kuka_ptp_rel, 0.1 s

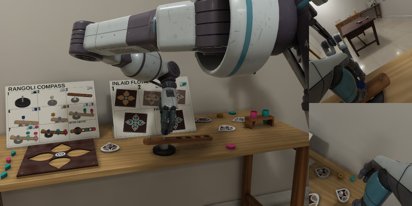R joints 72 44 -30 104 43 -91 31, 792 -301 306, 0 0 -100, 100 0 0, 62, tips 21 17 153, 33 99 155, 10 99 155. L joints 109 41 -107 99 111 -96 -122, 569 212 110, 0 12 -99, 100 0 0, 22, tips 22 -37 153, 34 -79 154, 9 -81 154. Torso joints 477. Base. Camera -558 493 514, 95 -20 -25, -21 -98 -2

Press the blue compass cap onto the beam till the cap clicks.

L: PTP_REL {A1 -0.10, A2 0.14, A3 -0.02, A4 -0.07, A5 -0.15, A6 0.01, A7 -0.20}
L: GRIP(6.6)
